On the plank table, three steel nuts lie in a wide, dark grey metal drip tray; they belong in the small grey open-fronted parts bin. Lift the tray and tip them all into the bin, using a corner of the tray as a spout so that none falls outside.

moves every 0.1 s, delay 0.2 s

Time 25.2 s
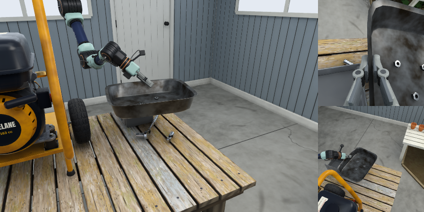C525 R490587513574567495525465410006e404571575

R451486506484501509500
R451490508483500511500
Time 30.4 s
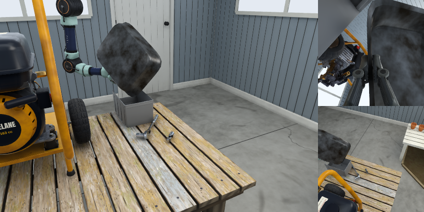C525 R446592543524490404576440525006e360590624

R501499499
hold
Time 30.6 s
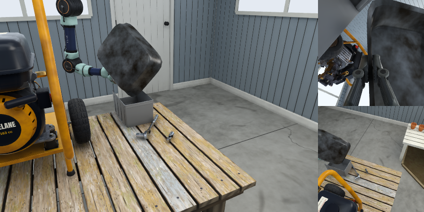C525 R446592543525489404576441526006e359590624

hold
R499499498503501497500
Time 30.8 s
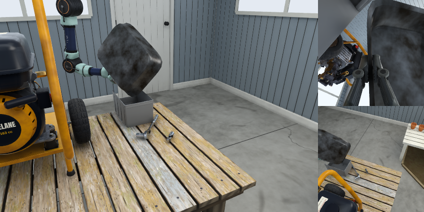C525 R446592543525489404577441526006e360590624

R498498496506501495500
R497498495508500493500
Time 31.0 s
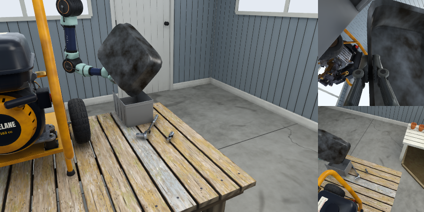C525 R446592543525490404576441526006e360590624

R495498494509500492500
R495499493511500491500
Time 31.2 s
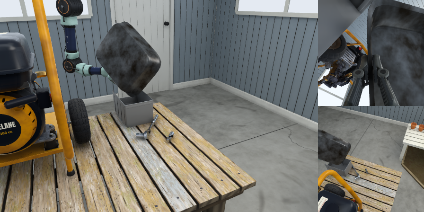C525 R445592542524495403574437521006e360590624

R496499493511501491500
R495499493510501491500
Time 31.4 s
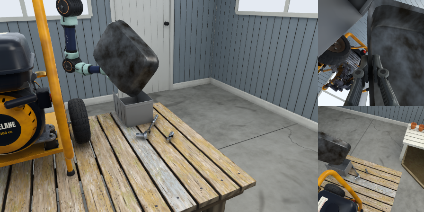C525 R444592541524502403571431516006e359590624

R494500493510501491500
R495500493510500491500
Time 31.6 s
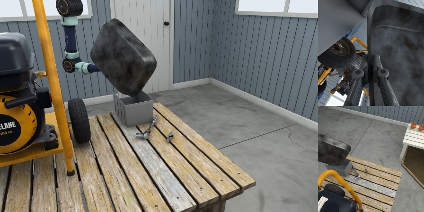C525 R443592539523510403566426508006e359590625

R496500493511501491500
R496498493511501491500
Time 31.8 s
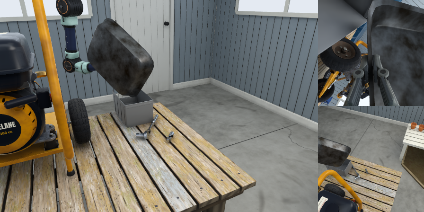C525 R442592538524516404562421502006e359590625

R496496494510501492500
R496493493510500492500
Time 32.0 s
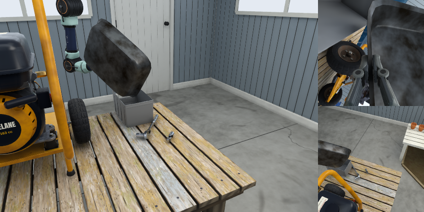C525 R441593536524525406557418493006e360590626

R497491492511500493500
R497489491511500495500
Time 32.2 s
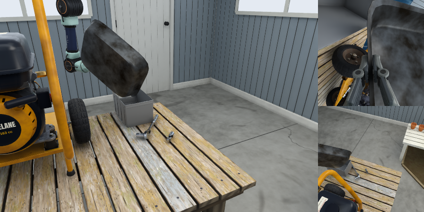C525 R441592535526532409552416486006e361590626

R498488491510500496500
R499488490510500496500
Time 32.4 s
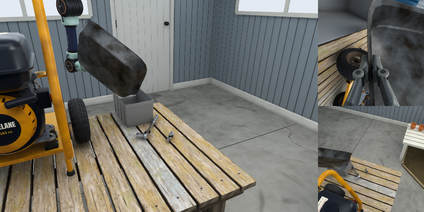C525 R440590533528540413548415477006e363590626

R499489489511499497500
R499490489512498497500
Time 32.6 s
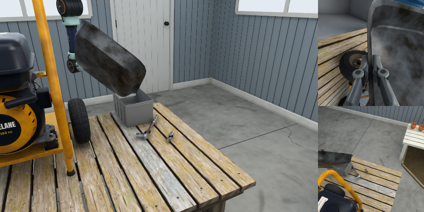C525 R440588531530547417546417469006e366590624

R499491489512497497500
R500492489512497496500
